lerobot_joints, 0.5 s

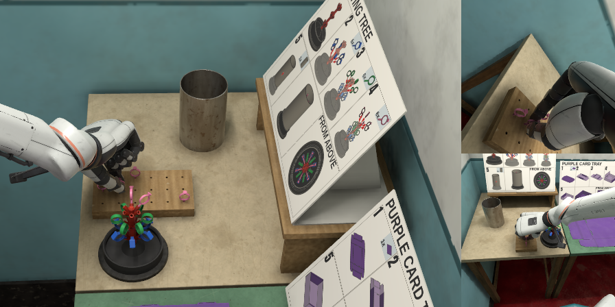R joints 6 5 128 67 34 -143, 598 58 53, 35 -11 -93, 52 85 9, 0, tips 21 56 177, 23 76 179, 9 62 105, -14 57 94, -31 55 85. Torso joints 455. Base. Camera 134 -906 1157, 44 57 -69, 83 -56 6
{"j1.pos": 5.6, "j2.pos": 5.1, "j3.pos": 128.2, "j4.pos": 67.0, "j5.pos": 34.3, "j6.pos": -142.7, "grip.pos": 0, "thumb_x.pos": 21.5, "thumb_y.pos": 56.1, "thumb_z.pos": 176.7, "index_x.pos": 23.5, "index_y.pos": 76.2, "index_z.pos": 179.0, "middle_x.pos": 8.8, "middle_y.pos": 62.1, "middle_z.pos": 105.0, "ring_x.pos": -13.9, "ring_y.pos": 57.4, "ring_z.pos": 93.7, "little_x.pos": -30.5, "little_y.pos": 55.3, "little_z.pos": 84.7, "t1.pos": 454.8, "forward.pos": 0.0, "left.pos": 0.0, "turn_left.pos": 0.0}

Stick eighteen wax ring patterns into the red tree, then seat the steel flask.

{"j1.pos": 5.6, "j2.pos": 2.5, "j3.pos": 126.8, "j4.pos": 60.1, "j5.pos": 35.8, "j6.pos": -135.5, "grip.pos": 0, "thumb_x.pos": 21.4, "thumb_y.pos": 62.4, "thumb_z.pos": 174.8, "index_x.pos": 24.5, "index_y.pos": 68.1, "index_z.pos": 176.7, "middle_x.pos": 8.8, "middle_y.pos": 62.2, "middle_z.pos": 98.2, "ring_x.pos": -13.9, "ring_y.pos": 57.4, "ring_z.pos": 88.1, "little_x.pos": -29.0, "little_y.pos": 56.6, "little_z.pos": 79.1, "t1.pos": 454.9, "forward.pos": -0.2, "left.pos": -0.1, "turn_left.pos": 0.0}
